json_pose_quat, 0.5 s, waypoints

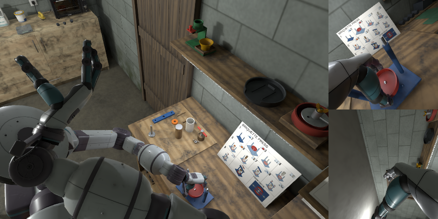R 231 -14 1047, 1 80 60, 100 2 -5, 119, tips 21 -14 152, 30 130 154, 6 130 155. L 655 -111 59, 0 -1 -100, -100 7 -1, 91, tips 22 -3 154, 30 -116 155, 6 -113 155. Base. Camera 249 -516 1331, 31 61 -73, 89 -46 -1
{"right": {"position": [0.231, -0.014, 1.047], "rotation": [0.647, -0.329, -0.303, -0.618], "gripper": 0.119, "thumb": [0.021, -0.014, 0.152], "index": [0.030, 0.130, 0.154], "middle": [0.006, 0.130, 0.155]}, "left": {"position": [0.655, -0.111, 0.059], "rotation": [0.003, 0.683, -0.731, 0.006], "gripper": 0.091, "thumb": [0.022, -0.003, 0.154], "index": [0.030, -0.116, 0.155], "middle": [0.006, -0.113, 0.155]}, "base": [0.000, 0.000, 0.000]}

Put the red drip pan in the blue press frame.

{"right": {"position": [0.230, -0.013, 1.047]}, "left": {"position": [0.653, -0.112, 0.046], "rotation": [0.003, 0.683, -0.731, -0.004], "gripper": 0.076, "thumb": [0.023, -0.026, 0.154], "index": [0.029, -0.099, 0.156], "middle": [0.006, -0.107, 0.155]}}
